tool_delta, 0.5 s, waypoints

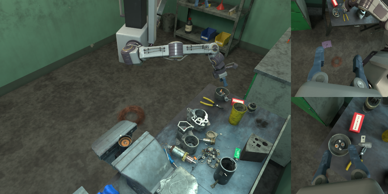R 477 798 967, 43 90 -4, 13 -10 -99, 41. L 356 468 1337, 4 84 -55, -90 -21 -38, 72. Base. Camera 919, -1 69 72, 100 1 0

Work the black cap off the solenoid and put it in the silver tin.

R503501455500499500531 L500500500 B500500500
